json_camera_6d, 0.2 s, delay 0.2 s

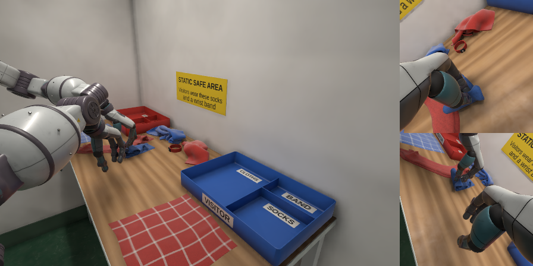R -320 104 780, 0 93 37, 24 -36 90, 44, tips 21 26 153, 30 90 155, 6 90 154. L -350 56 1005, -11 95 29, -89 4 -46, 2, tips 18 -47 154, 25 -69 155, 6 -71 153. Base. Camera 477, 1 -93 -36
{"right": {"position": [-0.320, 0.104, 0.780], "rotation": [-0.971, -0.088, 0.221, 0.238, -0.357, 0.903], "gripper": 0.044, "thumb": [0.021, 0.026, 0.153], "index": [0.030, 0.090, 0.155], "middle": [0.006, 0.090, 0.154]}, "left": {"position": [-0.350, 0.056, 1.005], "rotation": [0.453, 0.307, -0.837, -0.885, 0.043, -0.463], "gripper": 0.002, "thumb": [0.018, -0.047, 0.154], "index": [0.025, -0.069, 0.155], "middle": [0.006, -0.071, 0.153]}, "base": [0.000, 0.000, 0.000]}

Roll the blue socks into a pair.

{"right": {"position": [-0.321, 0.104, 0.780], "rotation": [-0.971, -0.088, 0.221, 0.238, -0.358, 0.903], "gripper": 0.044, "thumb": [0.022, 0.025, 0.153], "index": [0.030, 0.090, 0.154], "middle": [0.006, 0.090, 0.154]}, "left": {"position": [-0.342, 0.049, 1.009], "rotation": [0.529, 0.290, -0.797, -0.825, -0.045, -0.564], "gripper": 0.000, "thumb": [0.025, -0.084, 0.138], "index": [0.029, -0.046, 0.146], "middle": [0.007, -0.065, 0.150]}, "base": [0.000, 0.000, 0.000]}
